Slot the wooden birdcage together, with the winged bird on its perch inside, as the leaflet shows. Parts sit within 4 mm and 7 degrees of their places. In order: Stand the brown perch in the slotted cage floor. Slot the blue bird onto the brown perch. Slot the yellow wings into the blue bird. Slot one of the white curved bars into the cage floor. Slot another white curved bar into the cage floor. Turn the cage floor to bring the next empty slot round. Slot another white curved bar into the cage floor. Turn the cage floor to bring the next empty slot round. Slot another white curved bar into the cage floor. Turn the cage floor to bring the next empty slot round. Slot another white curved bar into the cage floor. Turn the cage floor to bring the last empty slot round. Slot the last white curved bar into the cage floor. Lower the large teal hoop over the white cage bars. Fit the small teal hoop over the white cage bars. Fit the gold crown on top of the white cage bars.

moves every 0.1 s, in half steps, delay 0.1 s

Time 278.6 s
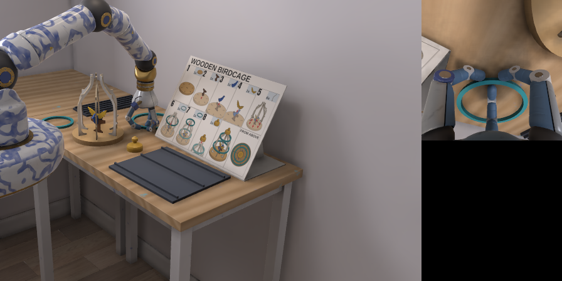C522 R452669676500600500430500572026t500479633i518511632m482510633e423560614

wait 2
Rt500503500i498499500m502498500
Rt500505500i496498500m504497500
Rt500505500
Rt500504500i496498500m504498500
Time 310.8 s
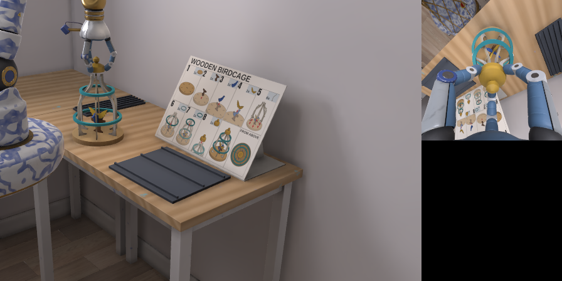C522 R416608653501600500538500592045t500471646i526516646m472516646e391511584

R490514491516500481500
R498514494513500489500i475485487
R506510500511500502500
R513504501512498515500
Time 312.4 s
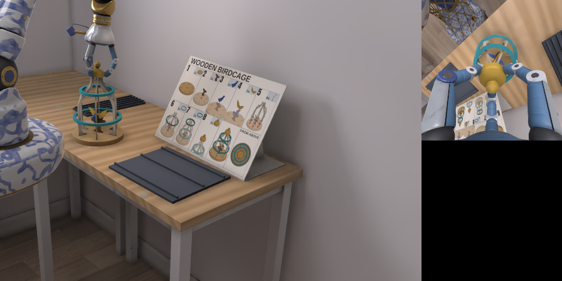C522 R416612654492599486538516591045t500471646i526516646m472516646e395516593

R500504496522500490500
R501504497519500495500
R499502498512500498500
R500502500
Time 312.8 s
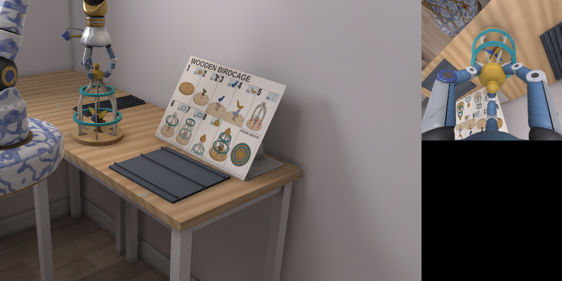C522 R416613654500600498539502592045t500471646i527516646m472516646e392513587

hold
R500500500
hold
R499502498
R500508500499500498500
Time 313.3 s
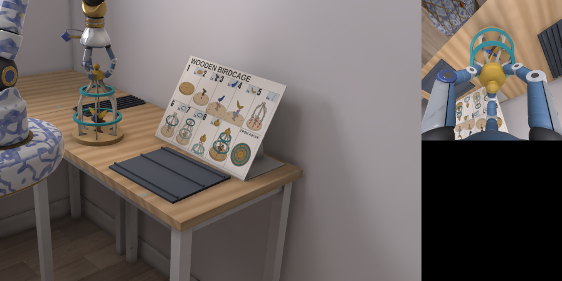C522 R416613654500600499539500592045t500471646i526516646m472516646e391512586

R500510500
R500508500
R500502500
R500498500
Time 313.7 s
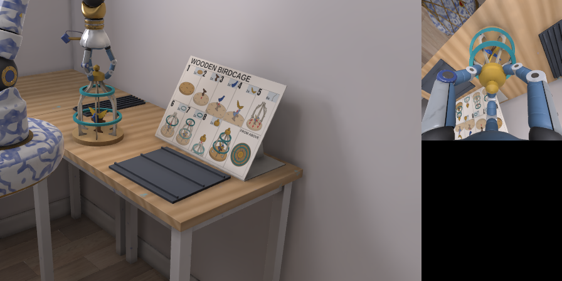C522 R416615654501600499539500592045t500471646i526516645m472516646e391512587

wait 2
Rt500517494i481488492m522487490
Rt500506498i493496498m508495498
Rt500499500i500501500m499500500
Rt500499500i501501500m499501500
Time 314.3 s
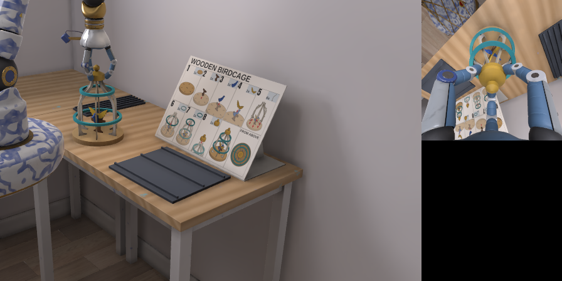C522 R416614654501600499539500592046t500471647i527516646m472516646e391512587

Rt500499500i501501500m499501500
Rt500498500i501501500m499501500
Rt500493500i505502500m496502500
Rt500491500i507503500m494504500
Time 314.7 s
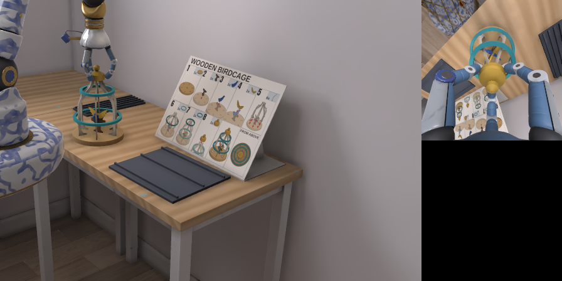C522 R416614654501600499539500592051t500468647i529517646m470517647e391512587

Ri505502500m495503500
Rm498501500
hold
R500498500
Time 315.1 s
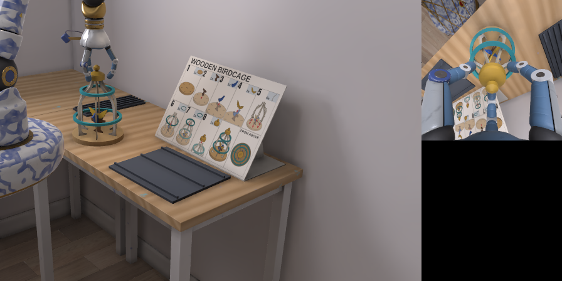C522 R416614654501600499539500592065t500459647i534520646m465520647e391512587

R500496500
R500490500
R500480500
R500468500
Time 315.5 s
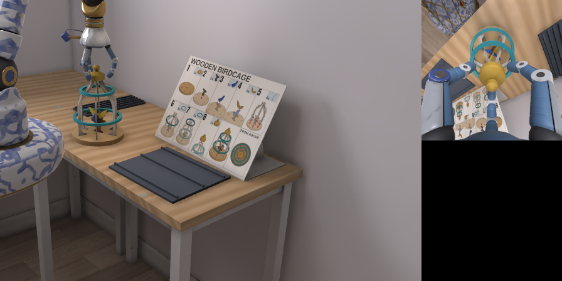C522 R416613654501600499539500592065t500459647i534520646m465520647e391512586

R497456499
R481444496
R461438494
R438450490500500496500
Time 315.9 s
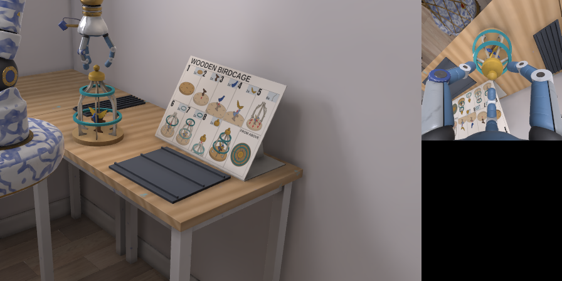C522 R413603653501600499539500592065t500459647i534520646m465520647e389510583

R422470487501500491500
R414494488501500487500
R414512488502500482500
R416530487503500480500
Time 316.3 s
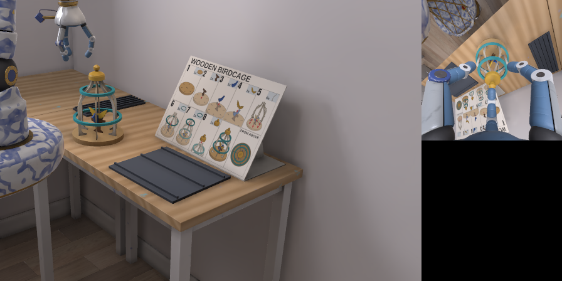C522 R397598651509600501538496592065t500459647i534520646m465520647e382507576

R420540488503500480500
R430550491502500482500
R437556492502500484500
R455548494
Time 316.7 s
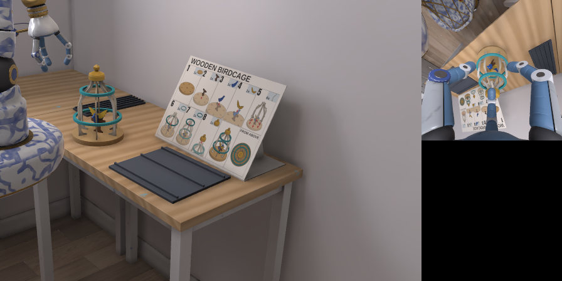C522 R381608649523597502537489592065t500459647i534520646m465520647e377507576

R473532496500500496500
R488516496
hold
hold
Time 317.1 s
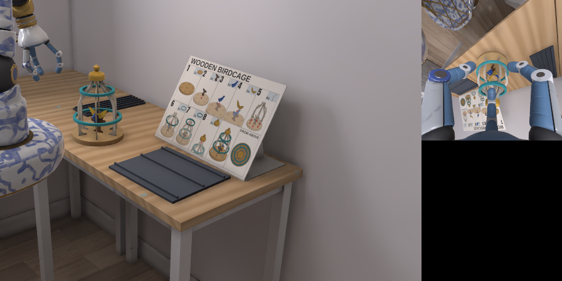C522 R376613648527596502537487592065t500459647i534520646m465520647e374508580

hold
hold
R498508501t500497500i503502500m498501500
R494516502t500492500i508504500m493504500
R491526504500502496500t500487500i512507500m488507500
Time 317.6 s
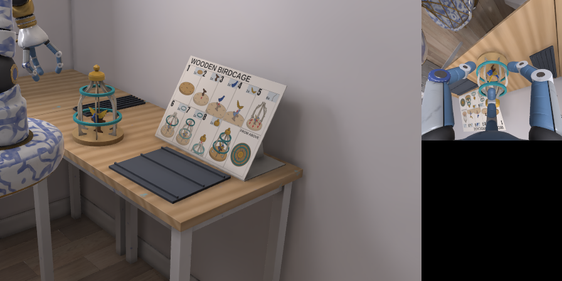C522 R376614648527596503537487592066t500459647i535520646m465520647e374508581

R491534504502504493500t500484500i515509500m485509500
R491538505501506491500t500483500i516509500m484509500
R495538508500508489500t500482500i516509500m484509500
R497538508501510487500t500484500i516509500m484509500
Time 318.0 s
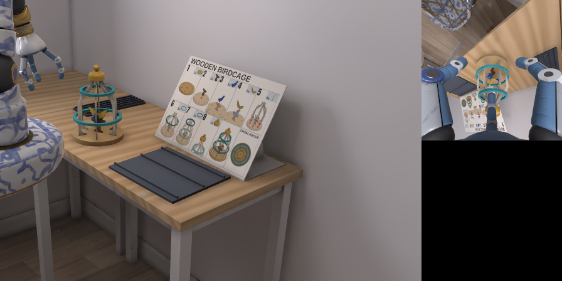C522 R374621649531595502539485591102t500441647i551529647m449529647e372511586

R498538507501510487500t500485500i515509500m485509499
R501538508501510487500
R504538509501510485500t500492500
R504538509501510485500t500497499
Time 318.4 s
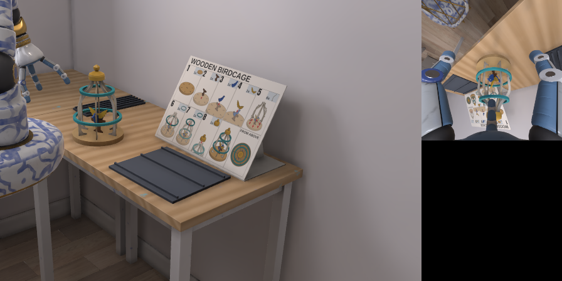C522 R374629651540592499544481588142t500421647i570540647m430540646e368516595

R505538507501510487500
R507536508501510487500
R509536507501510487500
R511538506502508489500
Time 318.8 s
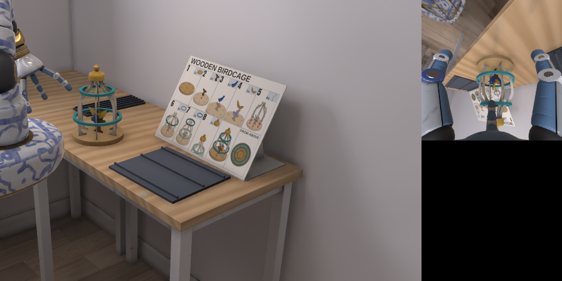C522 R375637653550587496548476584142t500418646i571541647m429541646e362522603

R515536505501506491500
R517530504500504494500
R516524502
R508514499
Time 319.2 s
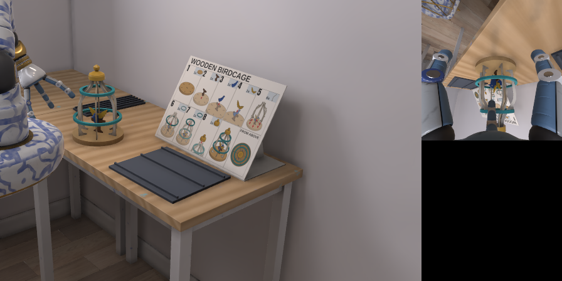C522 R378644654555583493551473582142t500418646i571541647m429541646e359529609

R504504499
hold
hold
hold
R513504501
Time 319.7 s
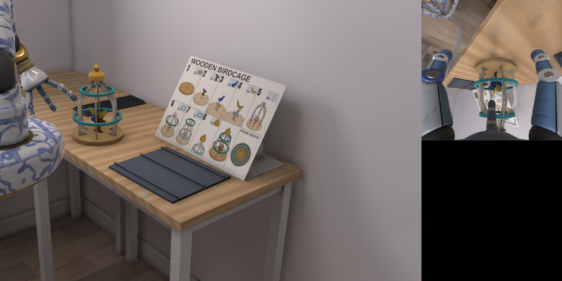C522 R380646654556583494551472582142t500418646i571541647m429541646e359530610

R526510501
R536514499
R538516498
R537518496
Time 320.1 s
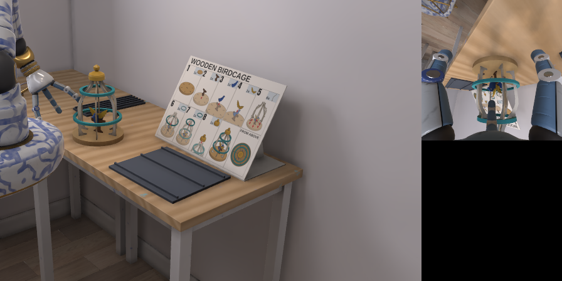C522 R384648654556583494551472582142t500418646i571541647m429541646e361530611

R536518495
R535516495
R529512497
R525510497
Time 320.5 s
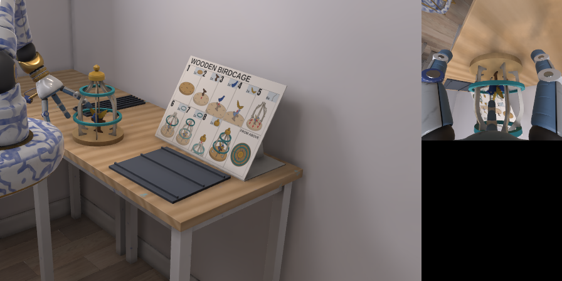C522 R393652653555583493551473582142t500418646i571541647m429541646e363531612

R520508497
R516506498
R511504500
R504502500
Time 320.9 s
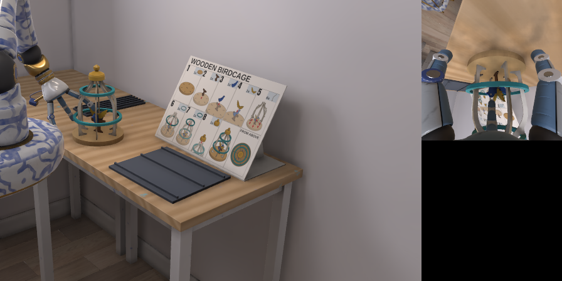C522 R397654653555583494551472582142t500418646i571541647m429541646e365532613

hold
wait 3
R500504500
R500506500
R500506500
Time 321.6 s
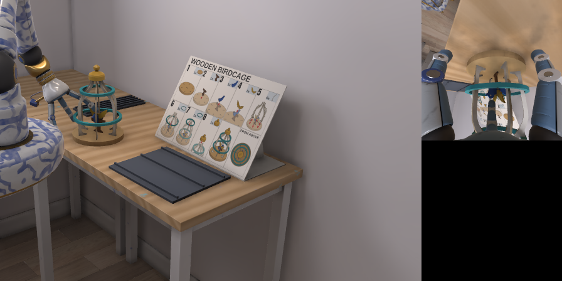C522 R397654653556583494551472582142t500418646i571541647m429541646e365533614

R499506498
R499506498
hold
R502502499m501499501
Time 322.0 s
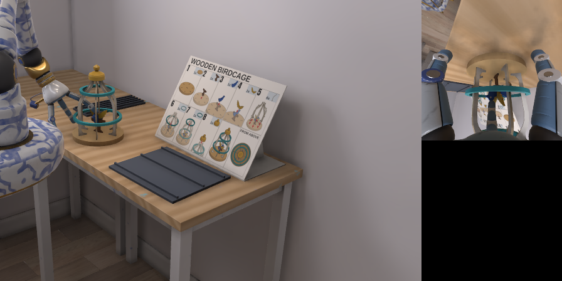C522 R397656652556583494551472582142t500418646i571541647m428542646e364534614

R501502497
Rm502499502
R499500498m503498502
R499500496
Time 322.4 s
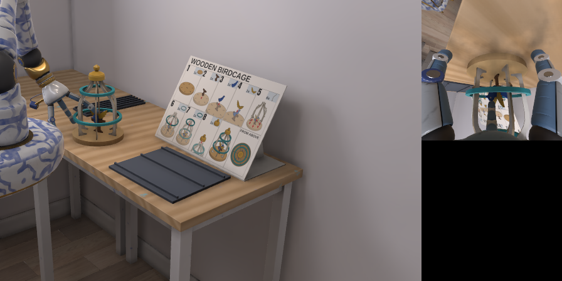C522 R397656652556583494550472582142t500418646i571541647m427542646e364534614

Rm504498502
hold
Rm504498502
hold
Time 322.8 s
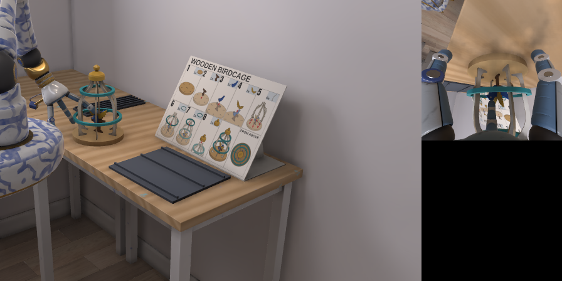C522 R397656652556583494550472582142t500418646i571541647m428542647e364533614

Rm505498502
Rm505498501
hold
hold
R500500500
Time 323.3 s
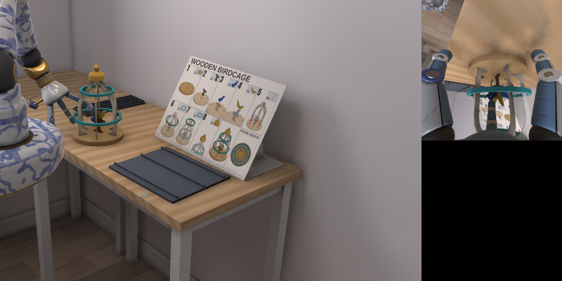C522 R397656652556583494551472582142t500418646i571541647m429541646e364533614

R500496500
R500494500
R500492500
R496490500
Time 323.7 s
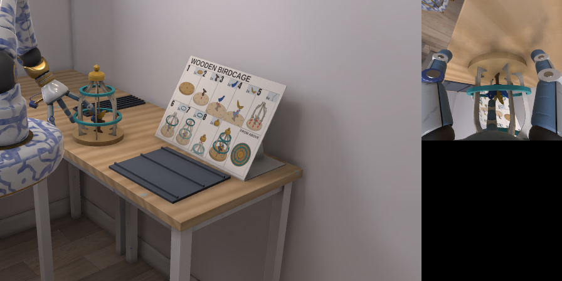C522 R397655652556583494551472582142t500418646i571541647m431540647e364533614

R488488502m498501500
R480486503
R472484504m497501499
R465482505
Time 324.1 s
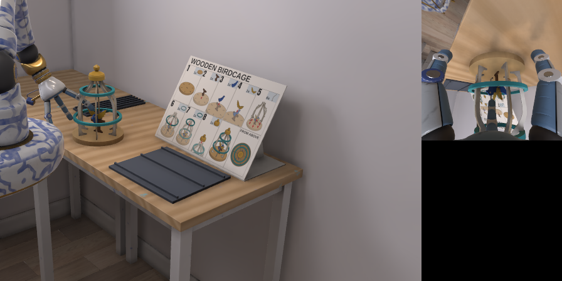C522 R393652652556583494551472582142t500418646i571541647m430541647e364532613

R460480507
R459480505
R459480505
R465482505
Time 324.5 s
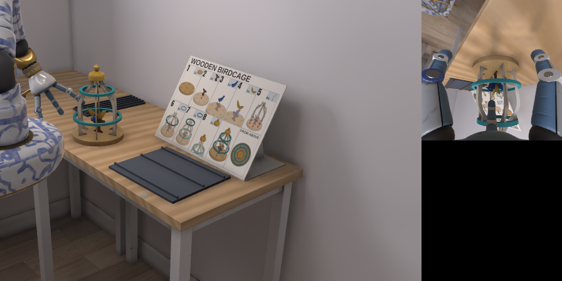C522 R386649653555583494551472582142t500418646i571541647m429541646e361530611

R472486504
R484492502
hold
R500500500
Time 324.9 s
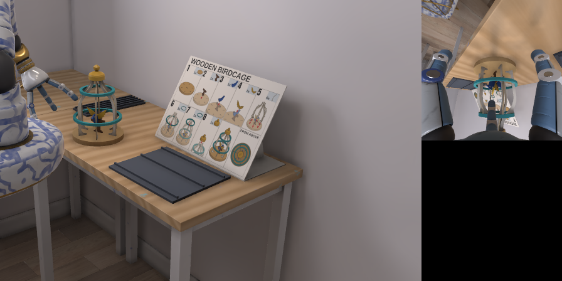C522 R380646654556583494551472582142t500418646i571541647m429541646e359530610

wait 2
R487494501
R473486502
R458476503
R453468505
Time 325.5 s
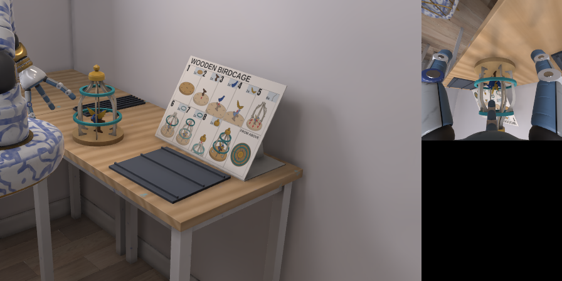C522 R377645655555583494551472582142t500418646i571541647m429541646e358529609

R453464505
R456464504
R467468502
R477474502
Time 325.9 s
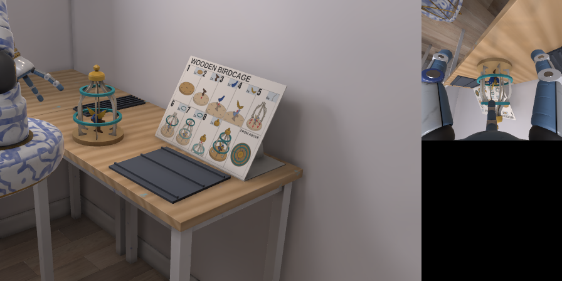C522 R368637656555583494551472582142t500418646i571541647m429541646e356528607

R487486501
hold
hold
hold
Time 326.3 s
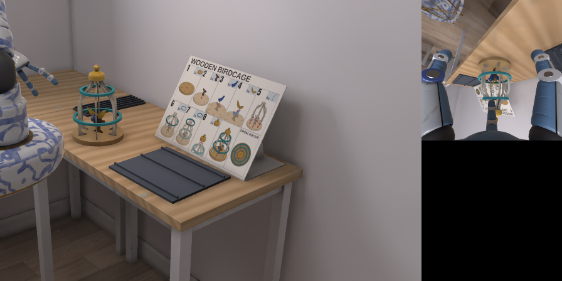C522 R364634656555583494551472582142t500418646i571541647m429541646e355527605

hold
hold
hold
hold
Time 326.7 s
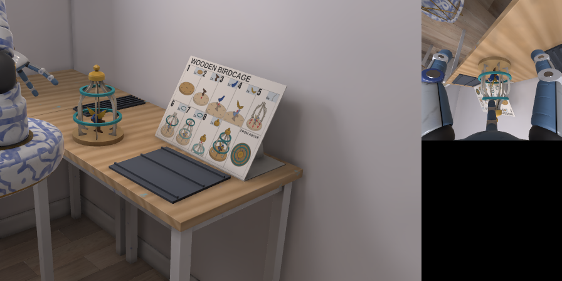C522 R364634656555583494551472582142t500418646i571541647m429541646e355527605

hold
hold
hold
hold
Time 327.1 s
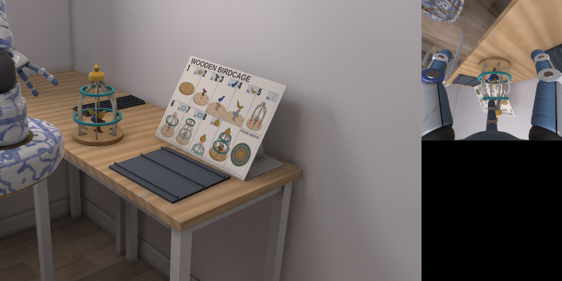C522 R364634656555583494551472582142t500418646i571541647m429541646e355527605

done
